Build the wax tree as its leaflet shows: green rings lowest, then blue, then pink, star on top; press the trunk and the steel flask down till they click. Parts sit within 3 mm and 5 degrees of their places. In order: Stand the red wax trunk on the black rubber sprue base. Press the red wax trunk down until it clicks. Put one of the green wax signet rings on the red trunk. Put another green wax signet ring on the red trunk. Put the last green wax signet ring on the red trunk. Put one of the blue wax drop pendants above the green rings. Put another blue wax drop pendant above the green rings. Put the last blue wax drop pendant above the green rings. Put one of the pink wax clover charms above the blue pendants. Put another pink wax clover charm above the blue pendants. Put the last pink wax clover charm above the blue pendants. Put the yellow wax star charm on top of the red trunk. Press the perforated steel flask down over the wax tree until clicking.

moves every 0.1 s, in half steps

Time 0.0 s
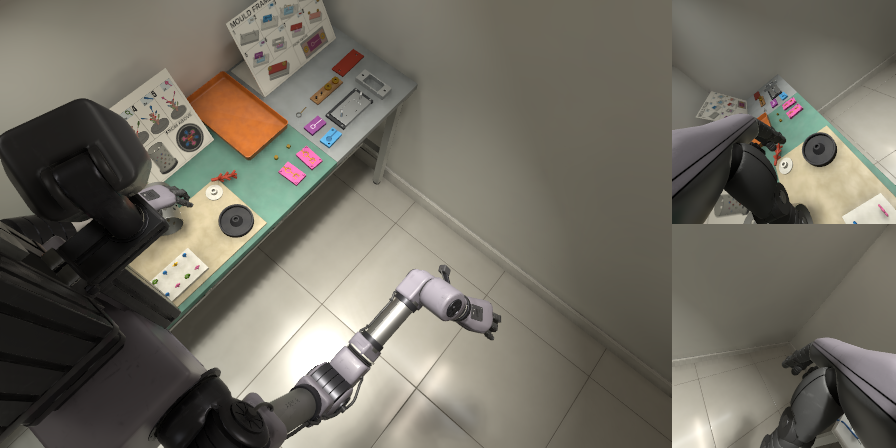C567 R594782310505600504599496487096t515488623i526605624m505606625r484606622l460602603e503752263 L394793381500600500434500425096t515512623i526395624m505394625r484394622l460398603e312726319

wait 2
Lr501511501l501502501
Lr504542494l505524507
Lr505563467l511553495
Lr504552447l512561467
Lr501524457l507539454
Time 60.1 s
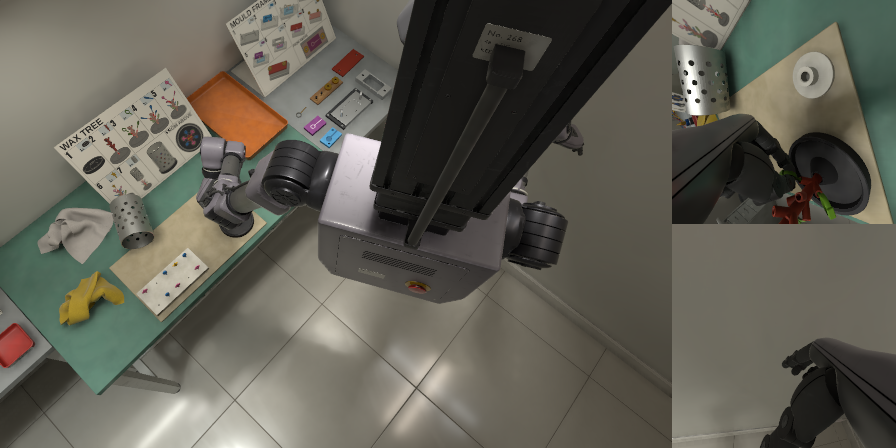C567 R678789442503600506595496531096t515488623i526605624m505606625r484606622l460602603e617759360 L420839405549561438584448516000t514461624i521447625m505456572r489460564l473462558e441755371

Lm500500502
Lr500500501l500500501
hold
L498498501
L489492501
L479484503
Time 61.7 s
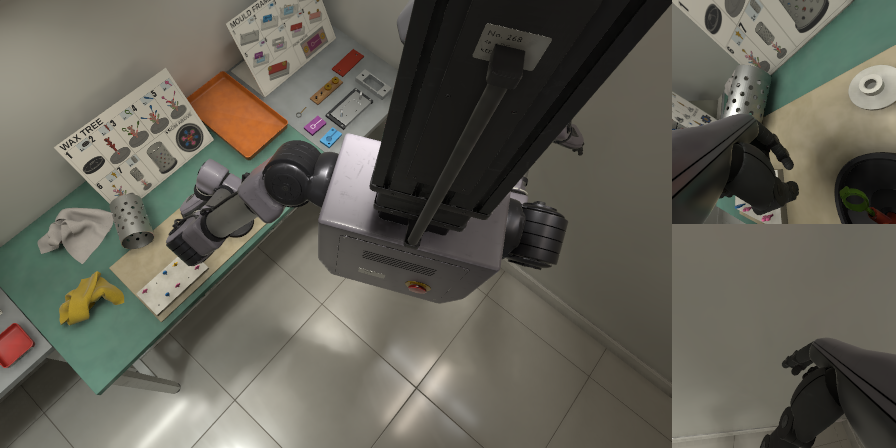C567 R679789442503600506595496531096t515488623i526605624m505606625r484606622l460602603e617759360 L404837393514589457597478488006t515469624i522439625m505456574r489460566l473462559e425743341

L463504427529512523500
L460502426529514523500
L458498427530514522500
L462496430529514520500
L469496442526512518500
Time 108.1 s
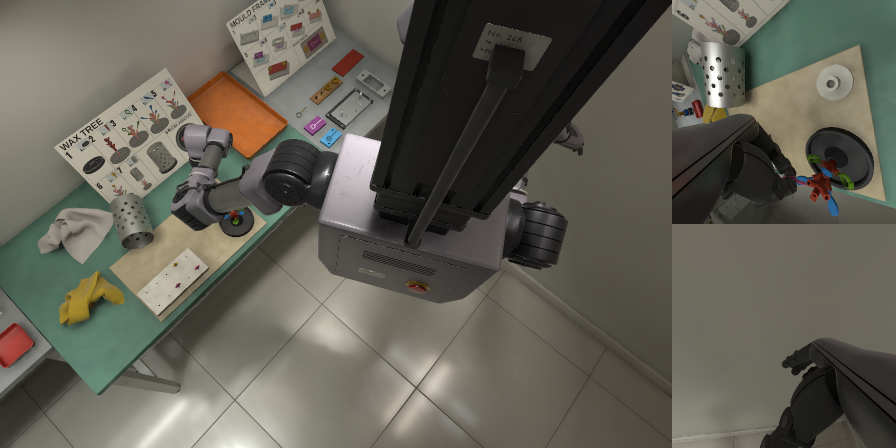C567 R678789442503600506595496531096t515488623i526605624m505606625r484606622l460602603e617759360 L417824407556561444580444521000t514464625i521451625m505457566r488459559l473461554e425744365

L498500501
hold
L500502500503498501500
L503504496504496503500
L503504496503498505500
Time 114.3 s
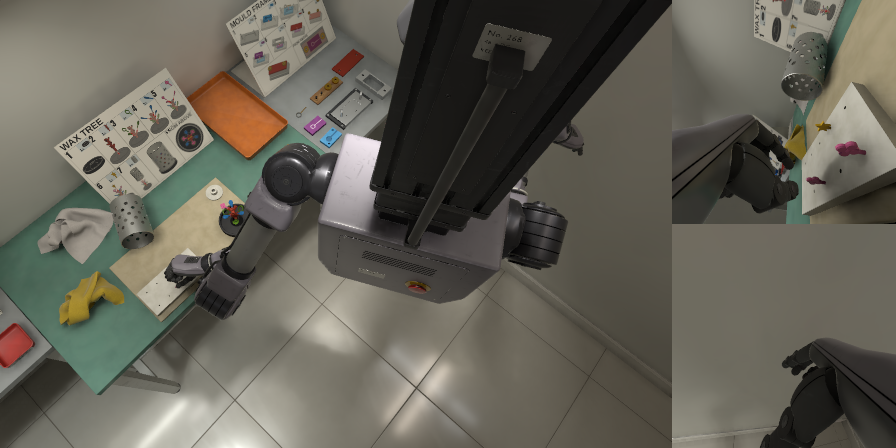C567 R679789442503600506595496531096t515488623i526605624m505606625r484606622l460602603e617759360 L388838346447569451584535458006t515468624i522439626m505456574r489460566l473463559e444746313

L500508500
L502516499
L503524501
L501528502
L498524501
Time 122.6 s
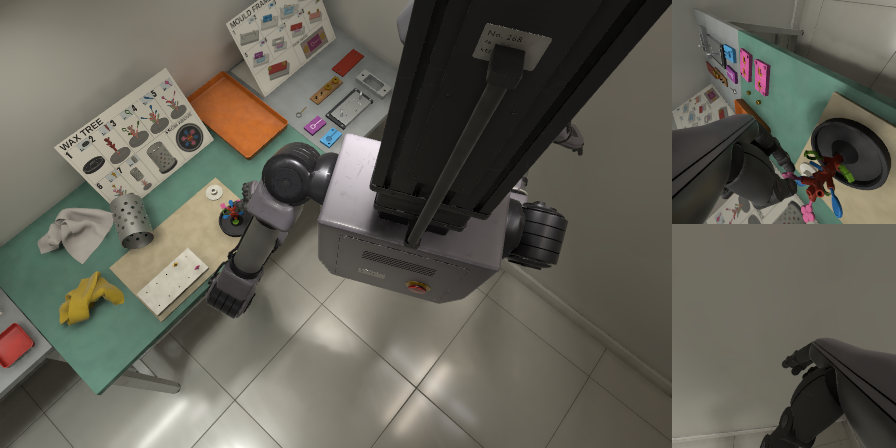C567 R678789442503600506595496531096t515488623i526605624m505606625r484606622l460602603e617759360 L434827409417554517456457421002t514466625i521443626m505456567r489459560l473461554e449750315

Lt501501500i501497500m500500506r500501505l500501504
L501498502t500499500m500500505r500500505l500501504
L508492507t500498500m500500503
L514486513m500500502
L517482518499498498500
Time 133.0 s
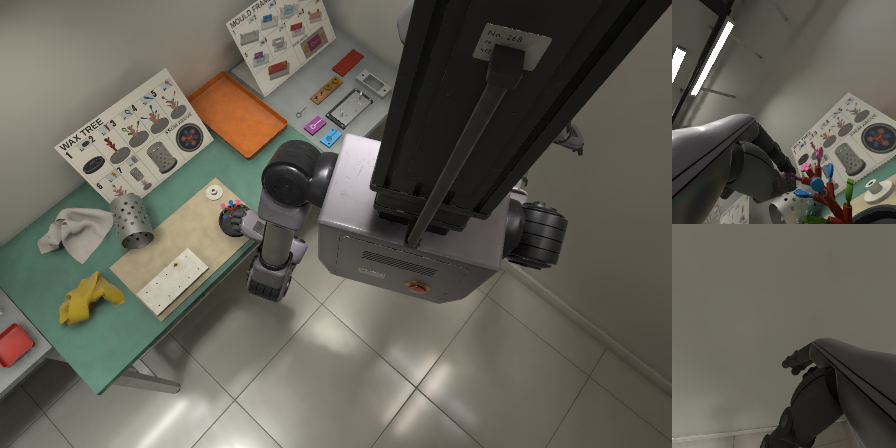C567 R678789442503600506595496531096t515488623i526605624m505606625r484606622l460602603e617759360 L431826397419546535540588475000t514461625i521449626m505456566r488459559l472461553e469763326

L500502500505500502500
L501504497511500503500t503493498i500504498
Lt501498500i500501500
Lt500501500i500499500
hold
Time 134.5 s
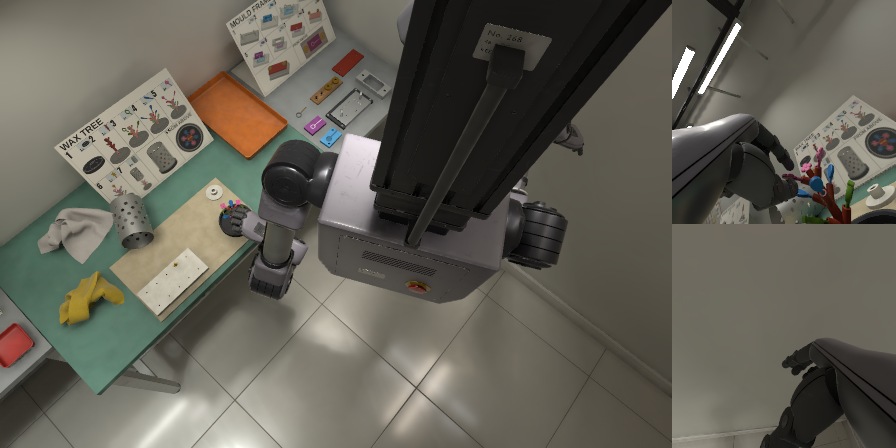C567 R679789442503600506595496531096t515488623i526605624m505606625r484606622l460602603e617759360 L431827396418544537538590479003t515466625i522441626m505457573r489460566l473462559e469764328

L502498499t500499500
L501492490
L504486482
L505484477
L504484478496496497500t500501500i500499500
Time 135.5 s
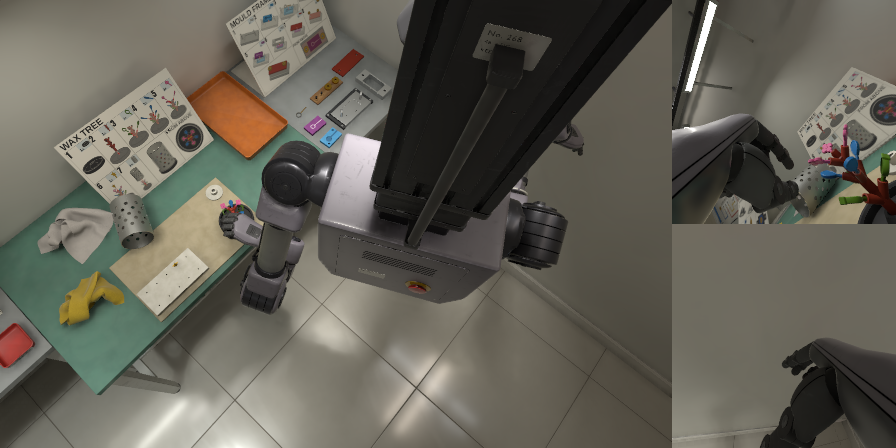C567 R679789442503600506595496531096t515488623i526605624m505606625r484606622l460602603e617759360 L424825387419556518550581469006t515468625i522439626m505457574r489460566l473462559e465759318

L430522472472480486500
L428524468472480486500
L426522465472480486500
L423522460469480485500
L424520457469482485500
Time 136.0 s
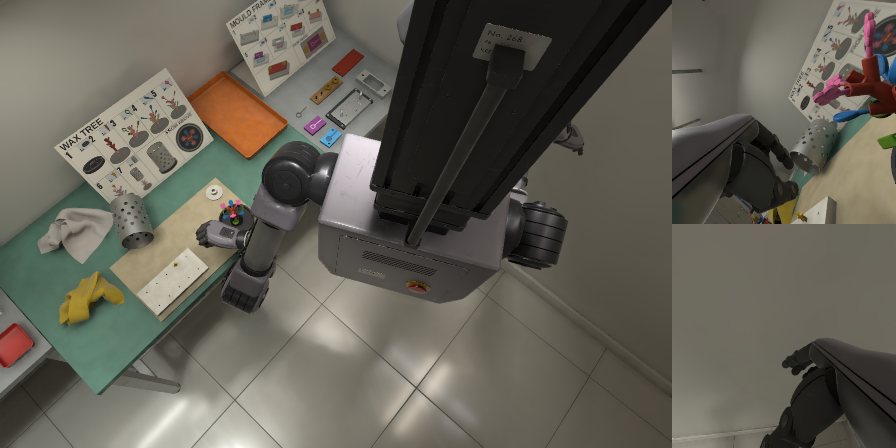C567 R678789442503600506595496531096t515488623i526605624m505606625r484606622l460602603e617759360 L406831377427567487566564460006t515468625i522438626m505457574r489460566l473462559e455755319

L427518458471484484500
L431518460471484484500
L435518465471482484500
L441518471472482486500
L454518477475486488500
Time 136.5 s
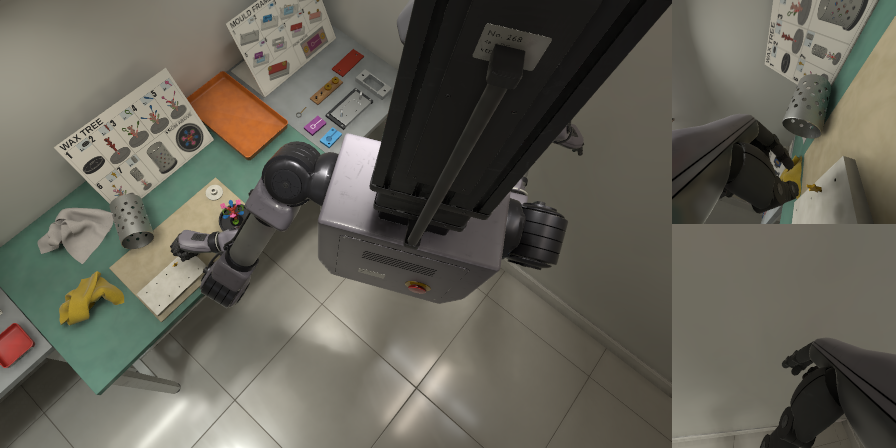C567 R678789442503600506595496531096t515488623i526605624m505606625r484606622l460602603e617759360 L388837366441570459580542457006t515468625i522438626m505457574r489460566l473462559e444752322

L465516482479488491500
L483510489487492493500
hold
hold
hold
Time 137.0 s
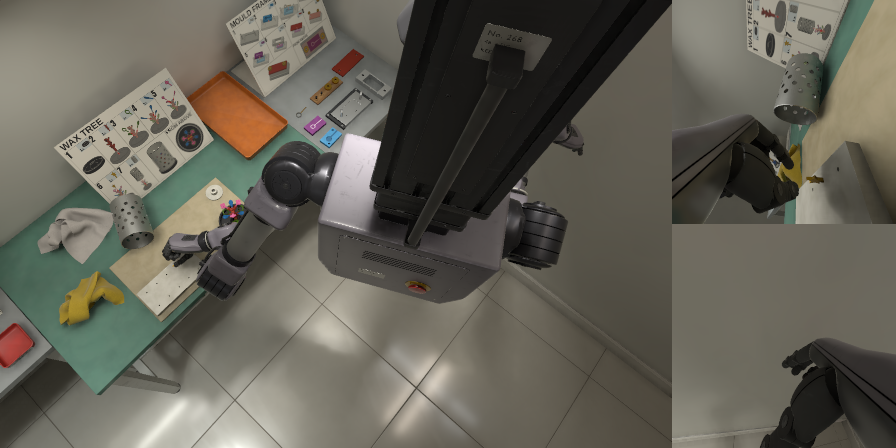C567 R678789442503600506595496531096t515488623i526605624m505606625r484606622l460602603e617759360 L384839363447568449584534458006t515468625i522438626m505457574r489460566l473462559e442752326

L501508502500502500500
L501516502
L501526502
L501530502
L501526502
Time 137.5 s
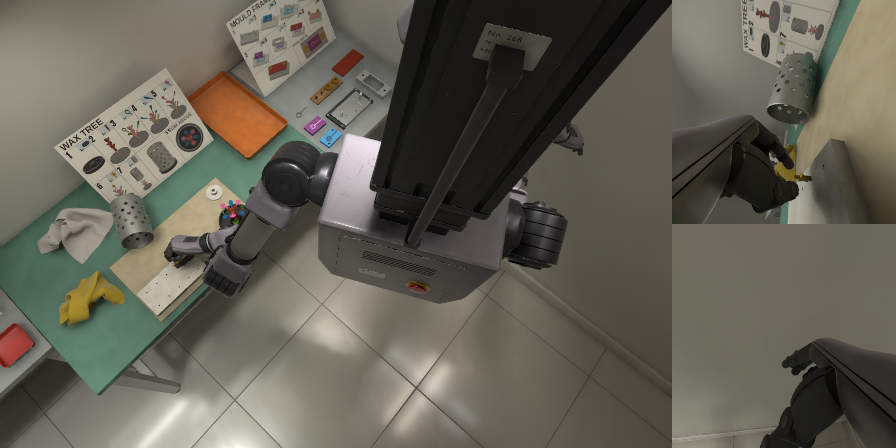C567 R679789442503600506595496531096t515488623i526605624m505606625r484606622l460602603e617759360 L384843363447568450584534457006t515468625i522438626m505457574r489460566l473462559e445755329

L500520500
L500514500
L500510500
L500504500
hold
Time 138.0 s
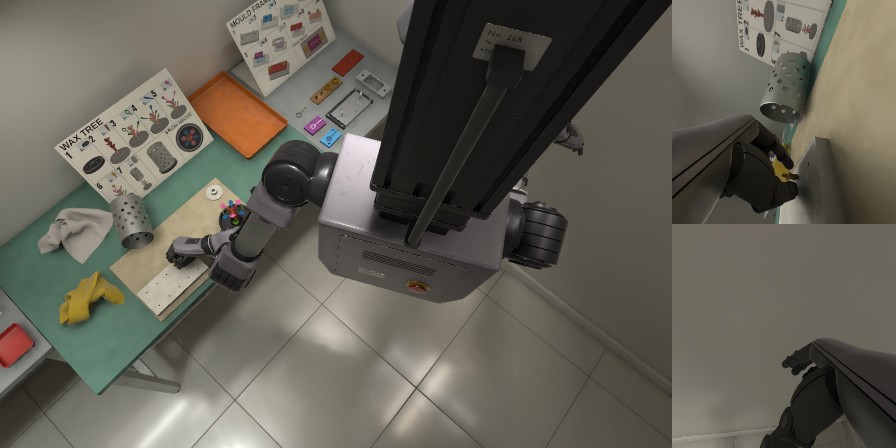C567 R679789442503600506595496531096t515488623i526605624m505606625r484606622l460602603e617759360 L384847364447568450584534457006t514468624i522438626m505457574r489460566l473462559e447757331

Lt501497500i500503500
Lt501494500i500506500
Li500506500
Lt500495500i499507500
Lt500495500i499507500
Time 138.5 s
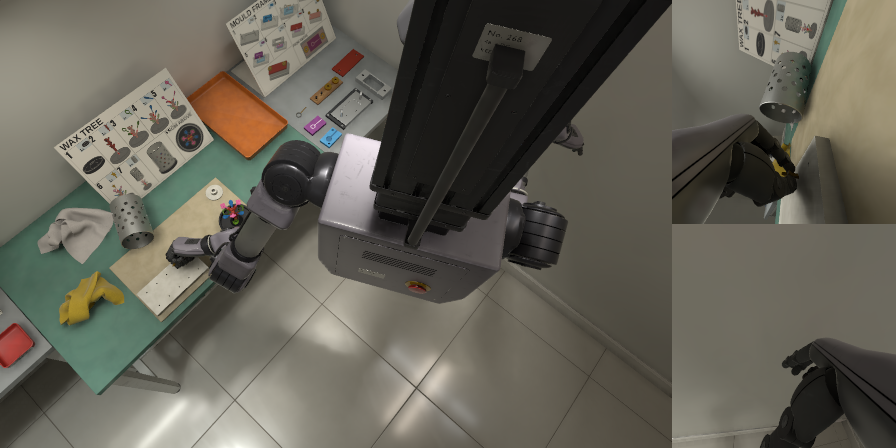C567 R678789442503600506595496531096t515488623i526605624m505606625r484606622l460602603e617759360 L384847363447568450584534457000t515462625i521445627m505457574r489460566l473462559e447757331

Lt500495500
Lt501498499i500505498
Lt501494497i499508497m500500498r500500498l500500499
Lt501493497i499506498m500500497r500500497l500500497
L500496500m500500497
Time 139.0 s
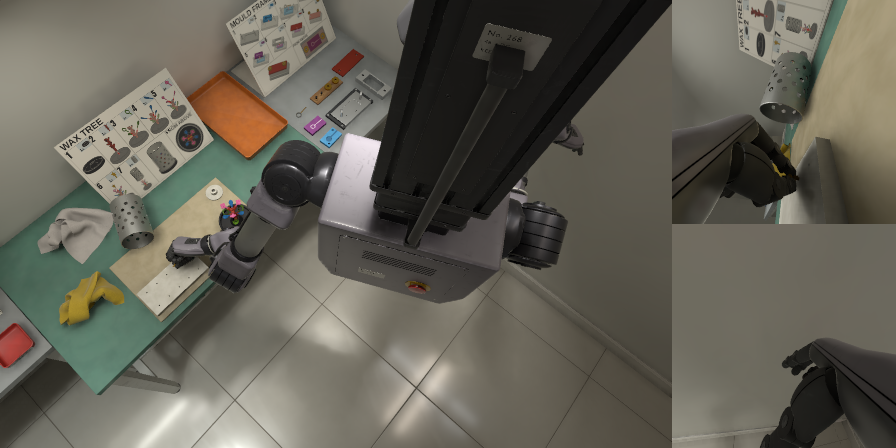C567 R678789442503600506595496531096t515488623i526605624m505606625r484606622l460602603e617759360 L384847364447568450584534457000t514463625i521450625m505457572r489460564l473462557e447757331

L502488499m500500497r500500497
L502482499m500500497r500500497l500500498
L500480500
L500480500m500500497r500499498l500499498
L499480498
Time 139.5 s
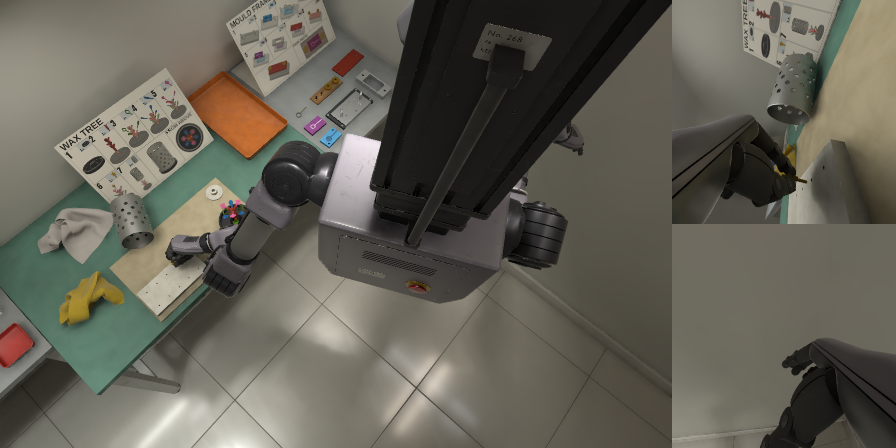C567 R679789442503600506595496531096t515488623i526605624m505606625r484606622l460602603e617759360 L384843364447568450584534457000t513463624i521450626m505456568r489460560l473462555e445754328

L500486500
hold
hold
hold
L513490507501506502500t503492498r500500499l500500499
L529478516503514501500
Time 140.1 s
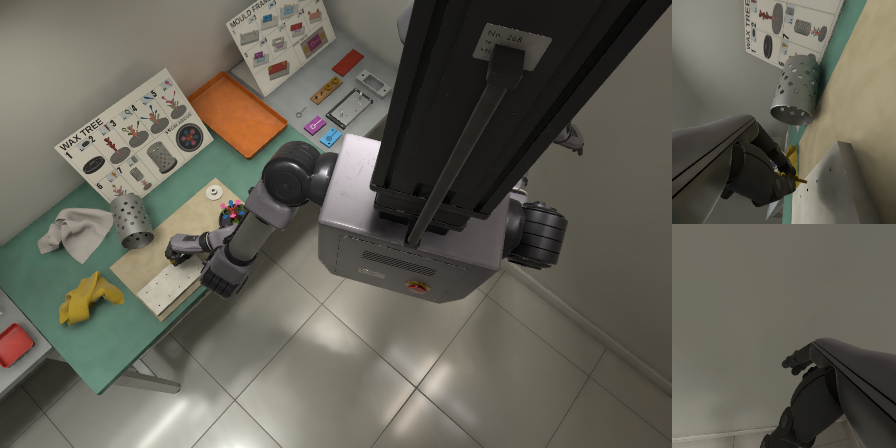C567 R678789442503600506595496531096t515488623i526605624m505606625r484606622l460602603e617759360 L385840364446568451583535456000t514463624i521450626m505456567r488459559l473461554e444753326

L547468527503520501500
L557464537501522502500
L565462553502520504500
L568462566502520504500
L567460573502518504500
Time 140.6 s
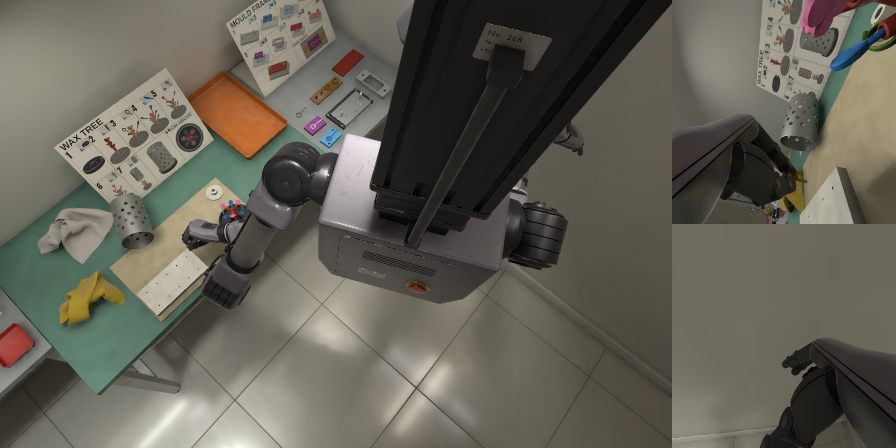C567 R679789442503600506595496531096t515488623i526605624m505606625r484606622l460602603e617759360 L399831376437568463573537443000t514463625i521450626m505456567r488459559l473461553e446752320

L569460572502518504500
L569460569504518503500
L572458566503520501500
L569460560503520501500
L564470552503518501500
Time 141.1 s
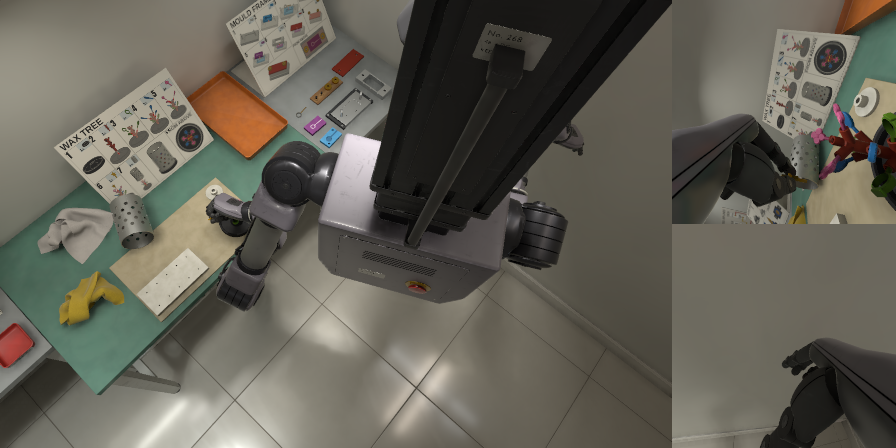C567 R679789442503600506595496531096t515488623i526605624m505606625r484606622l460602603e617759360 L417820394430567475562539432000t514463625i521450626m505456567r488459559l473461553e454756320

L557486546503516501500
L547500540503514501500
L538512532501514502500
L526518522501512502500
L513514511
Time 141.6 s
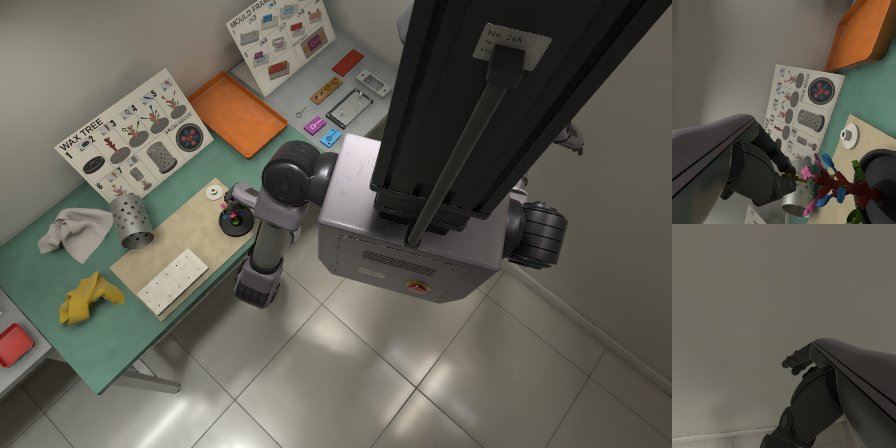C567 R679789442503600506595496531096t515488623i526605624m505606625r484606622l460602603e617759360 L428820404427566485553541426000t514463625i521450626m505456567r488459559l473461553e462760322

L505504504
hold
L500500500
hold
L498502501497502499500
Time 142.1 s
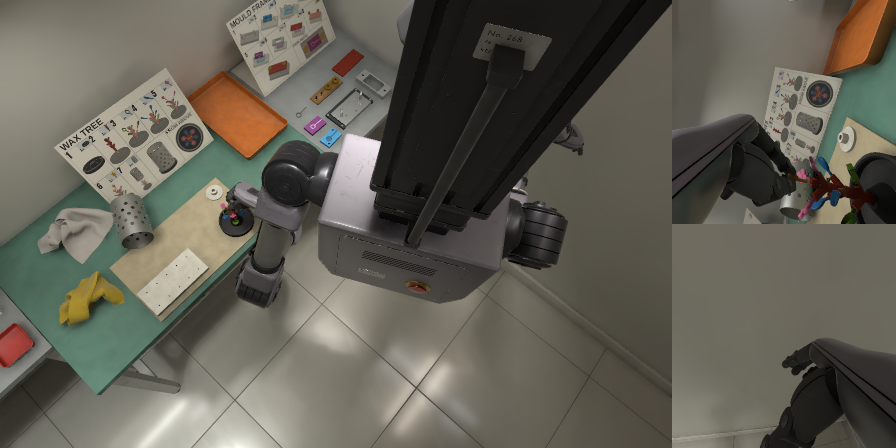C567 R678789442503600506595496531096t515488623i526605624m505606625r484606622l460602603e617759360 L429821405427567486552541425000t514463625i521450626m505456567r488459559l473461553e463760322

L498504501
L498508501497500499500
L500510500
L500510500
L499510498
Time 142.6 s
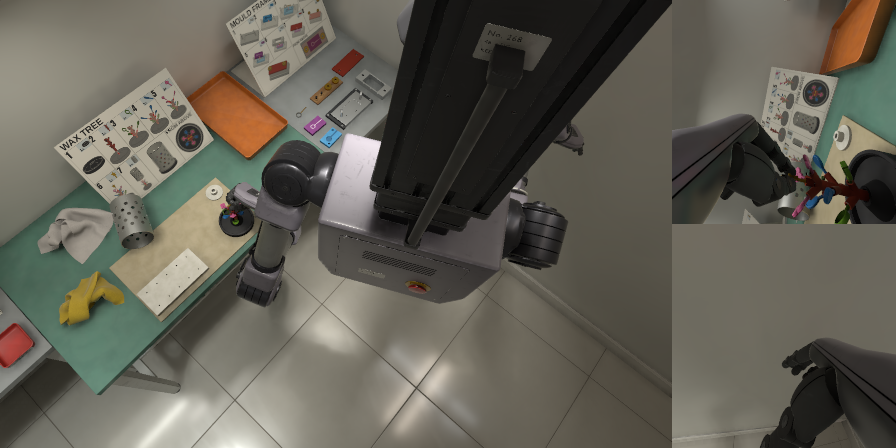C567 R679789442503600506595496531096t515488623i526605624m505606625r484606622l460602603e617759360 L429823405427567485552540424000t514463625i521450626m505456567r488459559l473461553e463760323

L500510500
L502508499
L502508499
L500506500
hold
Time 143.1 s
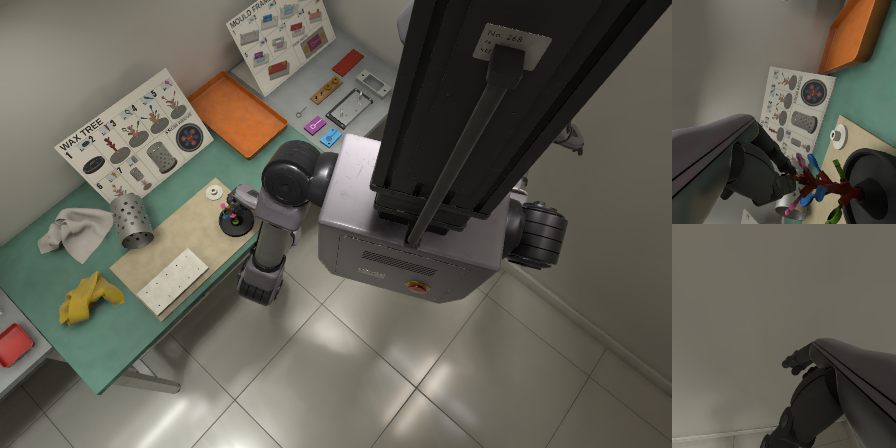C567 R678789442503600506595496531096t515488623i526605624m505606625r484606622l460602603e617759360 L429825405427567485552540424000t514462625i521450626m505456567r488459559l473461553e464761324

hold
hold
L499502498500506500500
L501502497500508500500t503494498i500503499
L500502496500506500500t501498500i500501500
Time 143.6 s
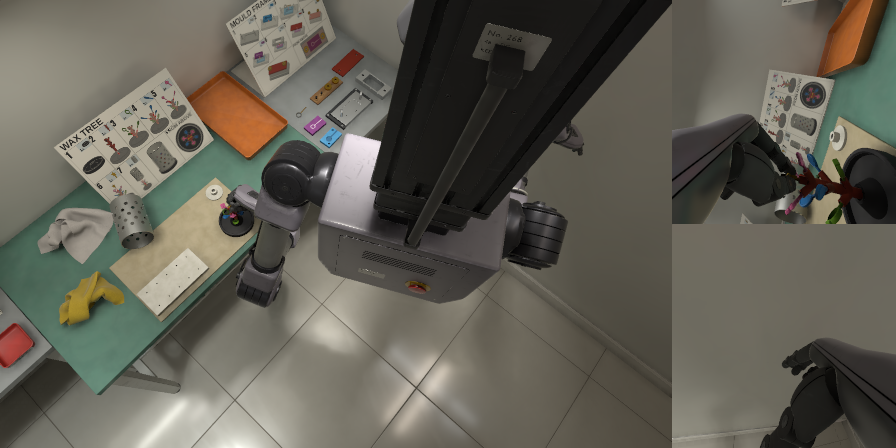C567 R678789442503600506595496531096t515488623i526605624m505606625r484606622l460602603e617759360 L429825404426567487549540423000t514462624i521449626m505456567r488459559l473461553e463760323

Lt500501500i500499500
L500500500
Lt500502500
Li500499500
Lt500503500i500497501
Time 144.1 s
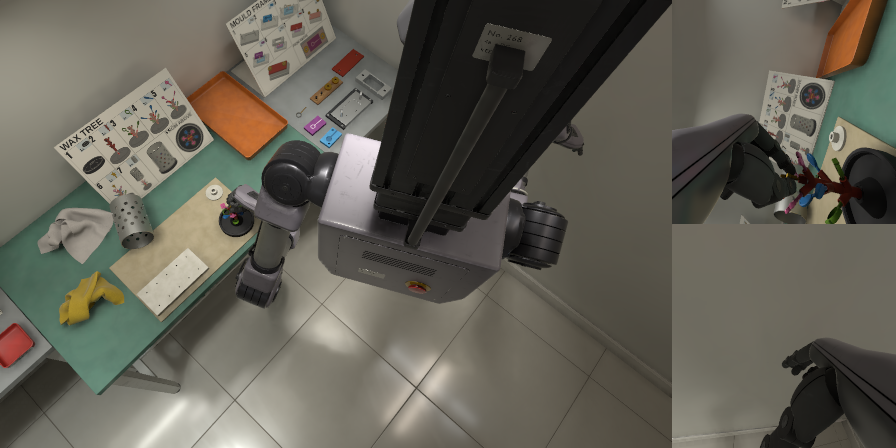C567 R678789442503600506595496531096t515488623i526605624m505606625r484606622l460602603e617759360 L429825404426567488549540422000t514464625i521447626m505456567r488459559l473461553e463760322

Lt501506500i501492501m500500502r500501502l500500502
Lt501505500i501493500m500500505r500501504l500501504
Lt501502500i500496499m500500506r500501505l500501505
Lt501499500m500500505r500500505
Lt500497500l500500502
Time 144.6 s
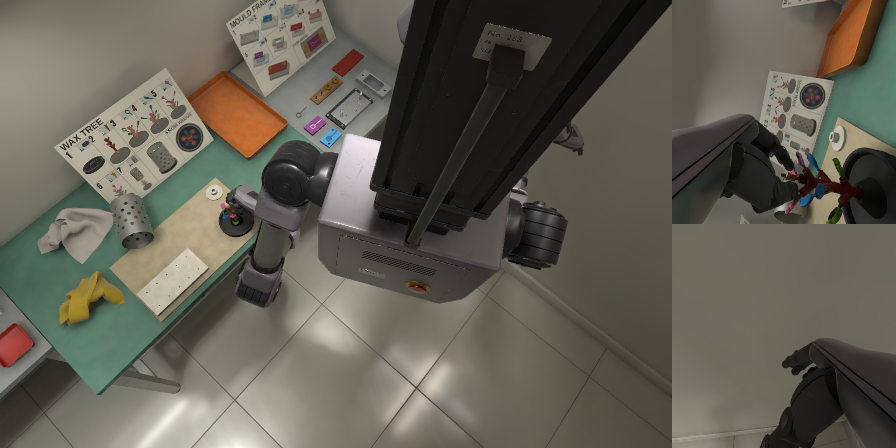C567 R679789442503600506595496531096t515488623i526605624m505606625r484606622l460602603e617759360 L429825404426567488549540422005t515468625i522441626m505457573r489460565l473462558e463760323

L500498500r500500502l500500501
L500488500t500498500m500500501l500500501
L500476500
L500470500
L503470501
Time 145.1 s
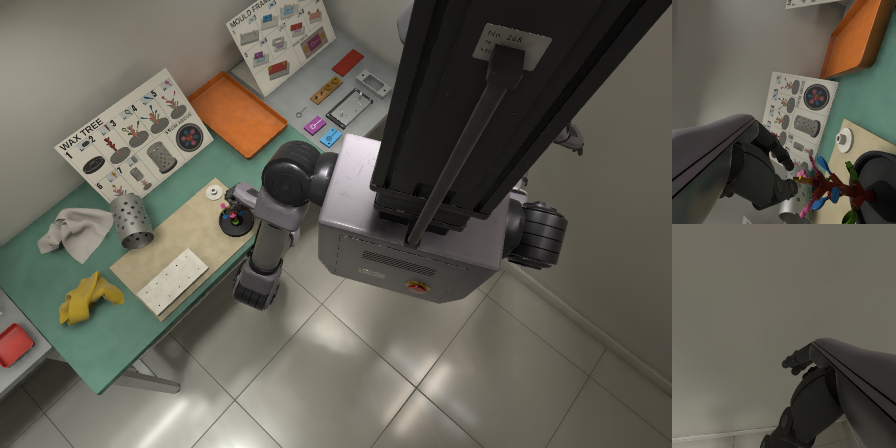C567 R678789442503600506595496531096t515488623i526605624m505606625r484606622l460602603e617759360 L429821404426567488549540422003t515466625i522441626m505457574r489460566l473462559e462759321

L511474503
L518478504
L515486503
hold
L500500500
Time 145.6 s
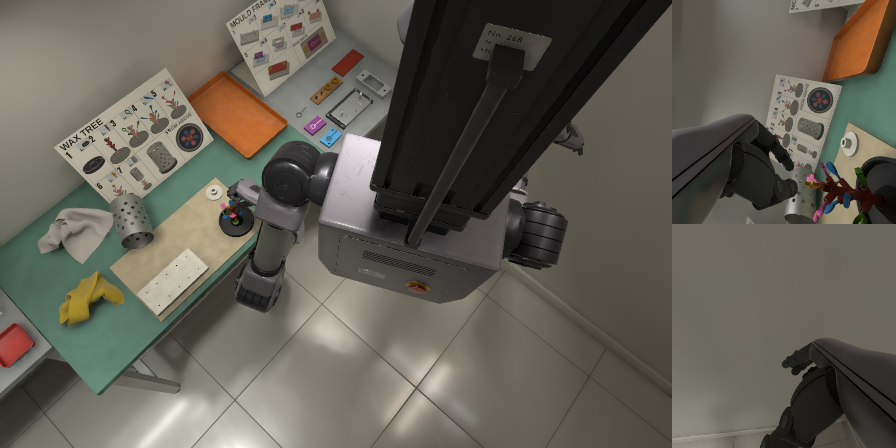C567 R679789442503600506595496531096t515488623i526605624m505606625r484606622l460602603e617759360 L432816405426567488549540422002t515466625i522441626m505457574r489460566l473462559e463759320

hold
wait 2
Lt500503500i500496500m500500501
Lt499518503i502477501m500495512r500500506l500500501
Lt499545498i505450493m500471534r500491527l500501514
Lt501556490i506441484m500433536r497453547l496478541
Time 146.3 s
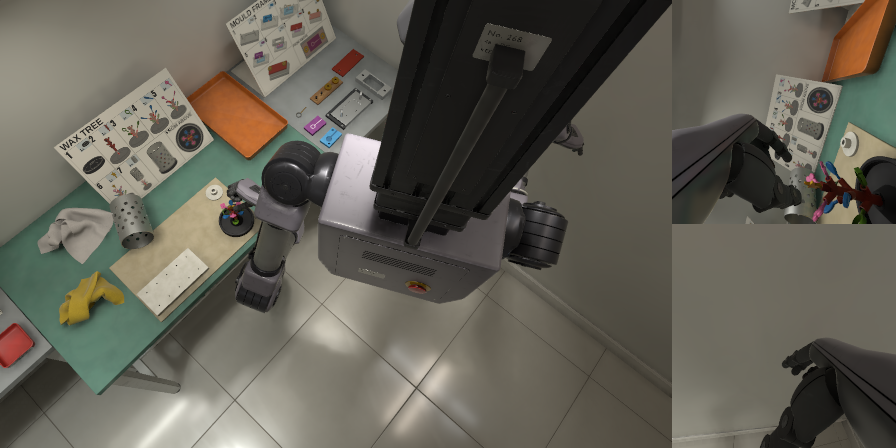C567 R679789442503600506595496531096t515488623i526605624m505606625r484606622l460602603e617759360 L432816405426567488549540422035t514484627i524418627m505451589r489460575l473463563e463759320

Lt502552482i505453480m500417517r493415532l487435538
Lt501533483r493423511l482414507
Li501488491r496454492l486434482
Lm500491495r498482491
Lt500503496r499491494l498493491
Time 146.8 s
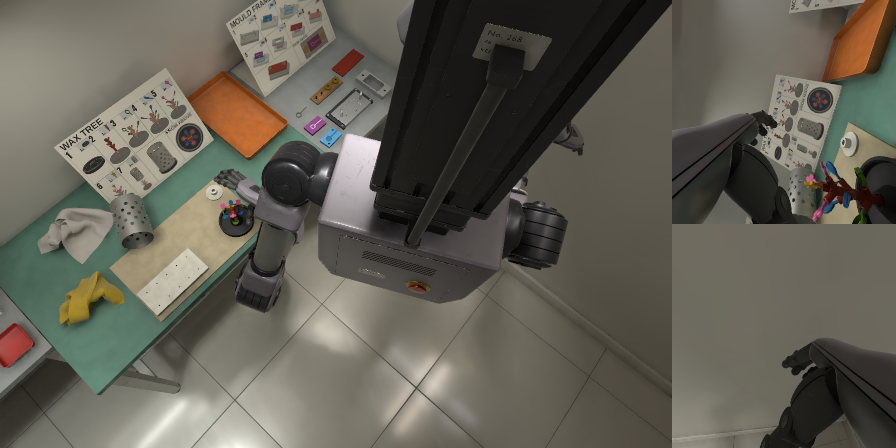C567 R679789442503600506595496531096t515488623i526605624m505606625r484606622l460602603e617759360 L432816405426567488549540422096t515536609i529369605m505368606r482373606l456378586e463759320

Ll499497496
L499494507502492495500l499497496
L498486517504482486500
L498480526507476480500
L499478528507474480500
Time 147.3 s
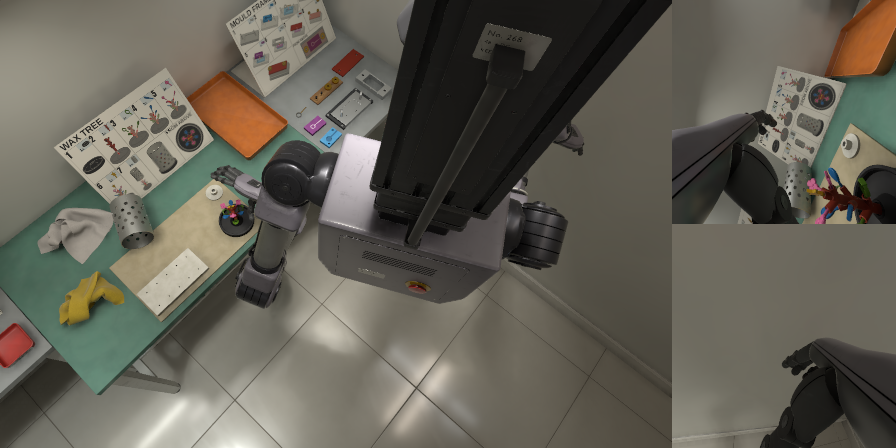C567 R679789442503600506595496531096t515488623i526605624m505606625r484606622l460602603e617759360 L432814408434573483560537429096t515538607i529368605m505367605r481367602l455375582e463760323

L499480528507472480500
L499480528506472478500
L500478525505474479500
L502478520504476482500
L503486514504484486500
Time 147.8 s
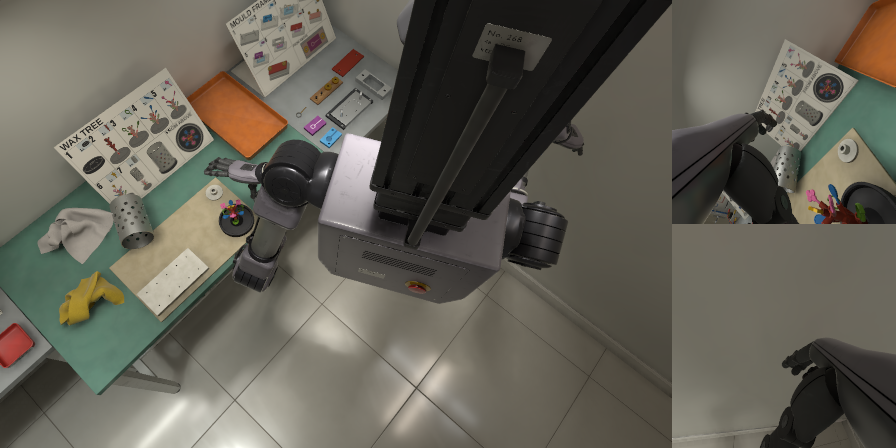C567 R678789442503600506595496531096t515488623i526605624m505606625r484606622l460602603e617759360 L432809414454585474581528448096t515538607i529368605m505366605r481367602l455375582e460763334

L501494506
hold
hold
hold
B501504505
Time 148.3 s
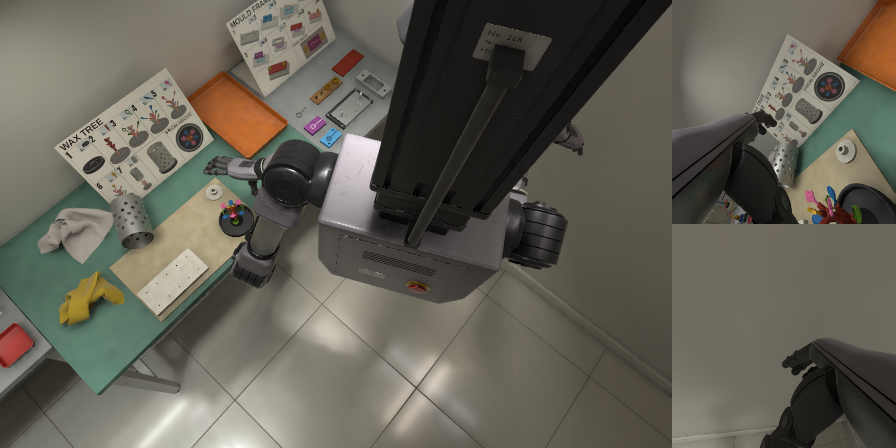C567 R678789442503600506595496531096t515488623i526605624m505606625r484606622l460602603e617759360 L433809414457586473583526450096t515538607i529368604m505366605r481367602l455375582e459763335

B505511517
B510520531
B514529545
B517537557
B520543566
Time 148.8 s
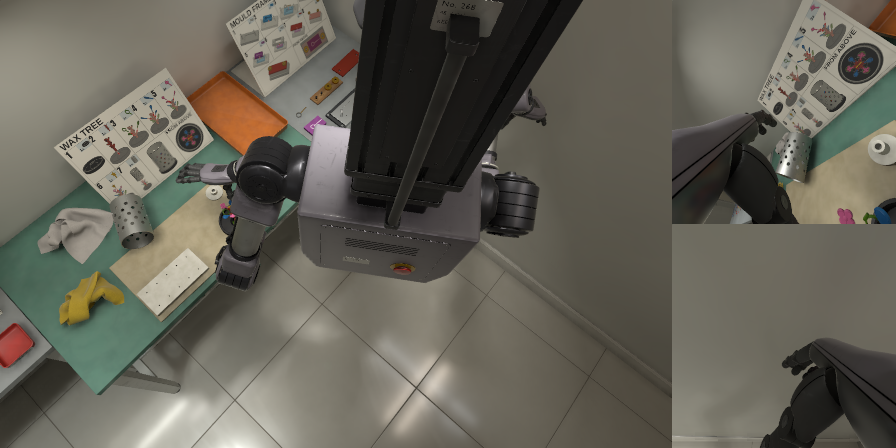C567 R649789471502600506589496545096t515488623i526605624m505606625r484606622l460602603e603759377 L410809407461586467589526463096t515538607i529368605m505366605r481367602l455375582e449763333

B522548573
B522550577
B522551578
B521549575
B520546571
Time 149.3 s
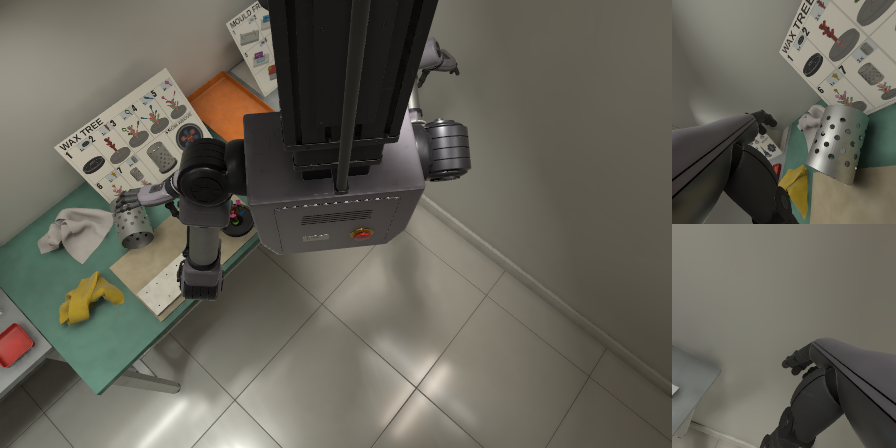C567 R584789512500600506574496567096t515488623i526605624m505606625r484606622l460602603e565758410 L371809387472586458596526488096t515538607i529368605m505366605r481367602l455375582e429763326

B519541564
B516535554
B512526540
B508518528
B504508514
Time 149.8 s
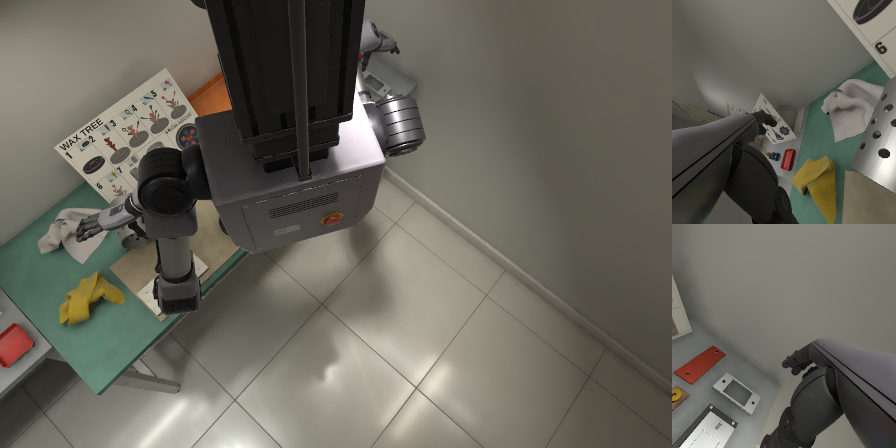C567 R541789527499600506562496578096t515488623i526605624m505606625r484606622l460602603e536759425 L351808370478586454596526504096t515538607i529368605m505366605r481367602l455375582e417763318

hold
hold
hold
hold
hold
hold
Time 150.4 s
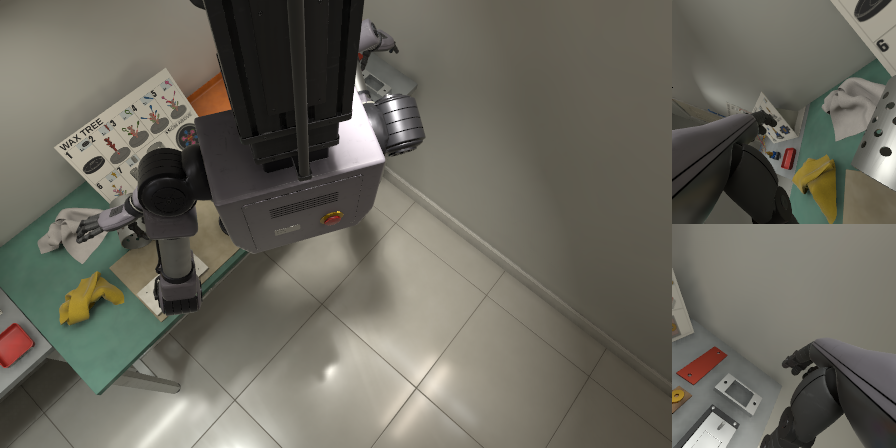C567 R542789527499600506562496578096t515488623i526605624m505606625r484606622l460602603e536759425 L351809370479586454596526504096t515538607i529368605m505366605r481367602l455375582e417763318

L495510516503494496500t500499501i500503503m500503503r500503503l501503504
L488522536507488492500t500495504i499506506m500506506r501506506l501506507
L480530559510482490500t500492507i499509508m500509508r501509508l502508509
L476534572511480487500t500489509i499511509m500511509r501510509l502509509
L473538588515476485500t500490507i499511508m500511508r501511509l502508508
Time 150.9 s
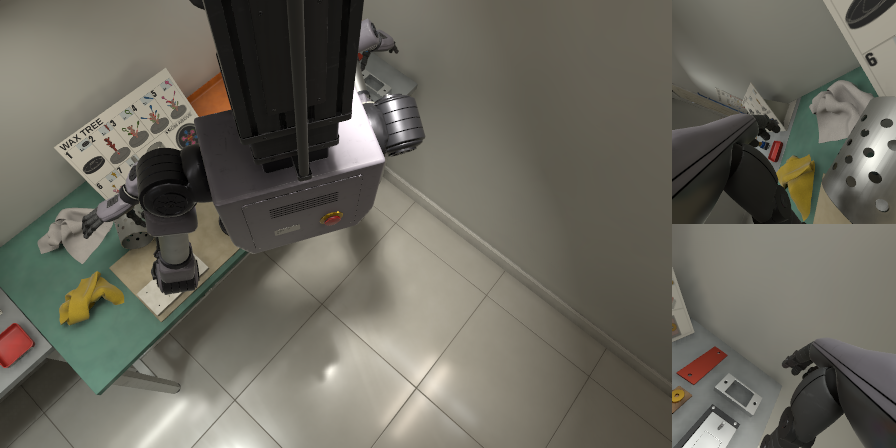C567 R542789527499600506562496578096t515488623i526605624m505606625r484606622l460602603e536759425 L348816382492591459597517519096t515529615i528379614m505377615r482377611l457385593e412766331

L472540595516476484500t500495504i499506505m500508506l502507507
L474536587515476485500i499505503l501503503
L479532575513478486500i500504503m500504503r500504502l501503502
L483526557509482488500t500499500
L488520541509486491500r500502501
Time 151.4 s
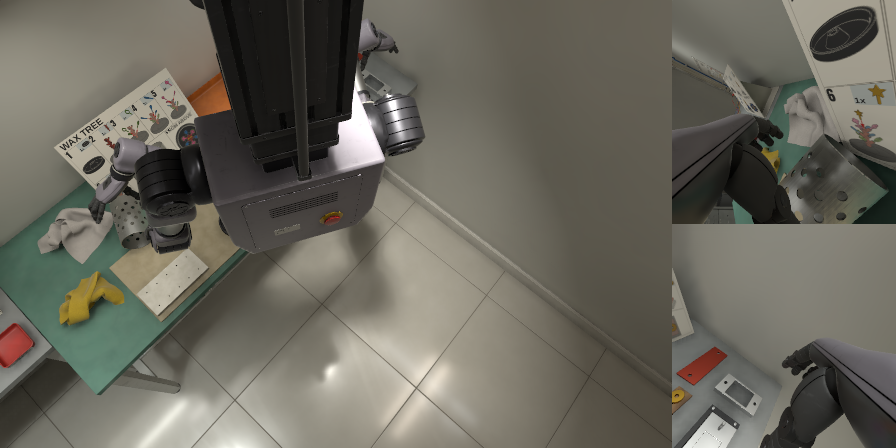C567 R542789527499600506562495578096t515488623i526605624m505606625r484606622l460602603e536759425 L343824402511595469592502538096t515524618i527386620m505385621r483386617l459393600e405766357

L494512519t500498500
Lt500497501
L500500500500500500500i500502501m500501500
Lt500499500i500500499m500500499
L499502498t500499500m500500499l500498499
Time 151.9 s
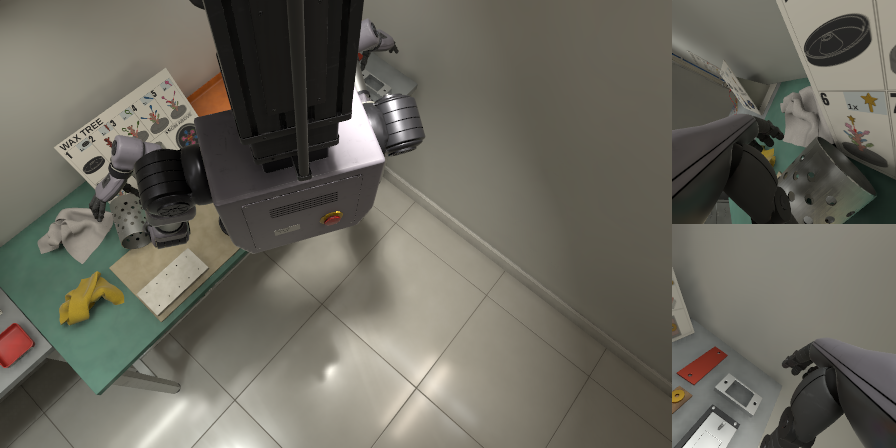C567 R542789527499600506562496578096t515488623i526605624m505606625r484606622l460602603e536759425 L342825404513595471591500541096t516521618i527388620m505386621r483386617l459394600e403765360

L500512496503496501500i500499499m500499500
L501524493503494501500l499498498
L499540494l499498498
L500554496l499498498
L503556496
